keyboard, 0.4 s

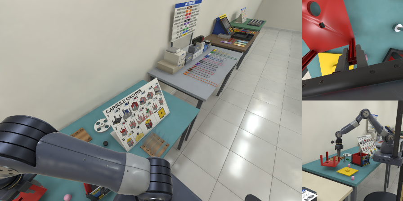R -528 673 123, 1 100 0, 39 -1 92, 17. Base. Camera 1560, 0 70 72, 100 0 0

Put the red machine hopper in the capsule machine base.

> d44 r58 w22 q39 x12
